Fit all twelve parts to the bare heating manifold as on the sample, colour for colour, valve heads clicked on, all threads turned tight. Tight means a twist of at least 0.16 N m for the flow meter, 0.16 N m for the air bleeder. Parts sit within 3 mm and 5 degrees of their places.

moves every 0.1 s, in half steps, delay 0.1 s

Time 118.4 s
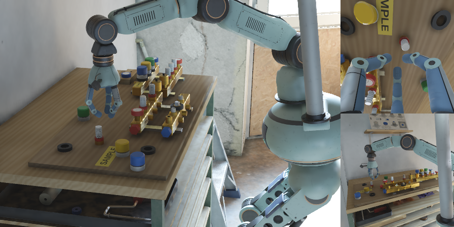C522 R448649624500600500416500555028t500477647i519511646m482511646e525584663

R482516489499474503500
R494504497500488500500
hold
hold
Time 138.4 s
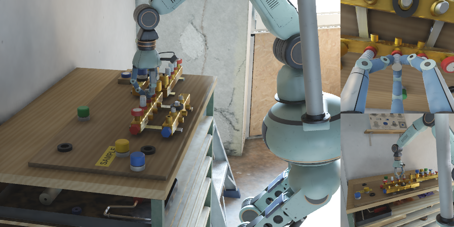C522 R480648673499600499437499422013t500485646i512507646m488507645e552541693

R502498499498604501500
R502498499497606499500
R502498499499606498500
R502498499499604498500
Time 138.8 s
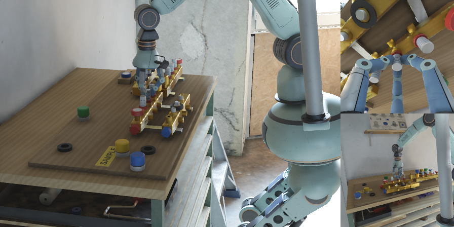C522 R480648673499600499400499490013t500485646i512507646m488507645e553541693

R503498498500604500500
R503498498500606500500
R502498499500606500500
R502498499498604501500
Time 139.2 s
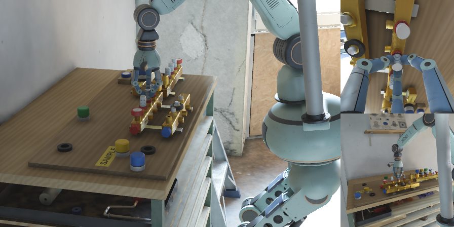C522 R480648673499600499423500564013t500485645i512508646m488508645e552541693

R502498499498604501500
R502498499499606498500
R501498497499606498500
R501498497500606500500
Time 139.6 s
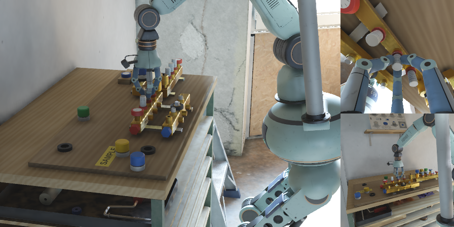C522 R480648673499600499491501600013t500485646i512507646m489507645e552541693

R502498499500606500500
R502498499500604500500t500512494i485490490m514490491
R499498498500604500500t500503498i496498498m503498498
R499498498500592500500t500499500i501501500m499501500
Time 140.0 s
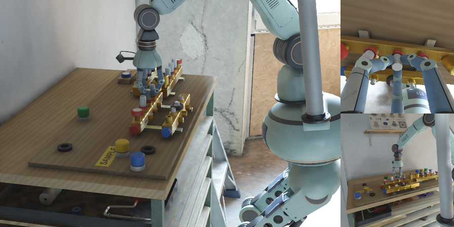C522 R480648673499600499564501576013t500485646i513507646m488507645e553541693

R500498500500552500500t500497500i502502500m497502500
R500498500500516500500t500497500i502502500m497501500
hold
Ri502501500
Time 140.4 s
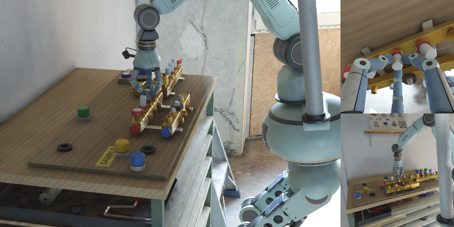C522 R480648673499600499590501543019t500482646i515509646m486509645e553541693

R500500500500486500500t500499500i502501500m498501500
R500502500500448500500t500498501i502501500m497501501
R500502500500412500500
R500500500500398500500
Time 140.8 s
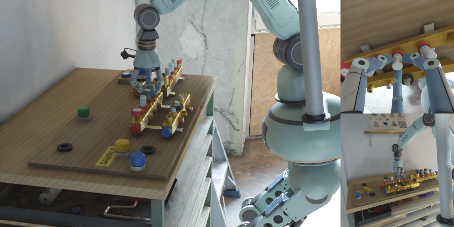C522 R480648673499600499582501557023t500480646i517510646m484510646e553541693

R500498500500396500500
R500500500501394502500m499500500
R500500500501396502500
R500500500500396500500
